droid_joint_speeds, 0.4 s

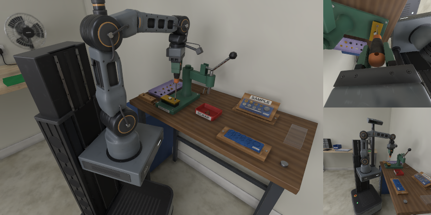R joints -62 -8 105 0 83 61, 216 292 1069, -1 0 -100, 2 -100 0, 33. Torso joints 385. Base. Camera 400 -472 1345, -27 80 -53, 95 32 -1

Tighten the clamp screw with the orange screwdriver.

[0.01, -0.02, 0.02, 0.00, -0.01, 2.16, 1.00, 0.000, 0.000, 0.000, 0.000]
